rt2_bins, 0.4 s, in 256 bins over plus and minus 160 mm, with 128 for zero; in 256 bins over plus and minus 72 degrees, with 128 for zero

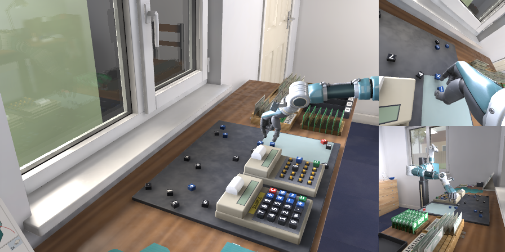R 516 -502 823, -1 1 -100, 89 -46 -1, 17, tips 15 24 124, 16 69 126, 6 43 74, -10 41 66, -21 39 59. Base. Camera 224 684 1413, 43 -80 -42, -88 -47 -1

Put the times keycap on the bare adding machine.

0 153 115 114 128 127 152 210 128 128 128 128 128 128 128 128 128 128 128 128 128 128 128 128 128 128
